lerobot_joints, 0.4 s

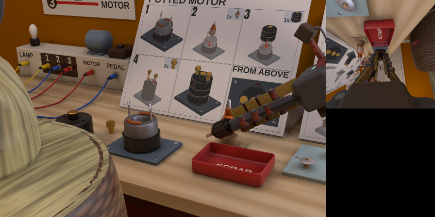R joints 45 31 36 84 36 79 20, 437 -175 103, -2 84 -54, -100 -2 1, 14. Torso joints 265. Camera -253 -459 411, 78 51 -36, 53 -85 -5
{"j1.pos": 44.8, "j2.pos": 31.0, "j3.pos": 35.7, "j4.pos": 84.3, "j5.pos": 36.4, "j6.pos": 79.4, "j7.pos": 20.1, "grip.pos": 10, "t1.pos": 265.2}

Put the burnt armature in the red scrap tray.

{"j1.pos": 45.0, "j2.pos": 33.0, "j3.pos": 35.8, "j4.pos": 83.1, "j5.pos": 36.5, "j6.pos": 79.6, "j7.pos": 19.3, "grip.pos": 6, "t1.pos": 265.4}
